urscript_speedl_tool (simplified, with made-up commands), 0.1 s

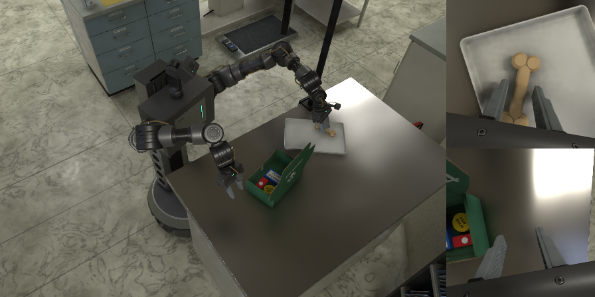R 44 1262 738, 28 93 -23, -65 0 -76, 44. L 508 1397 1181, 35 90 -26, -61 1 -79, 35. Base. Camera 1423, -1 80 60, 100 1 0

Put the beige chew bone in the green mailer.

right: speedl(in_tool([0.000, 0.000, 0.000, 0.00, 0.00, 0.00]), a=5)
right: rq_move(153)
left: speedl(in_tool([-0.002, 0.001, 0.008, 0.00, 0.00, 0.00]), a=5)
left: rq_move(174)
set_base([0.000, 0.000, 0.00])
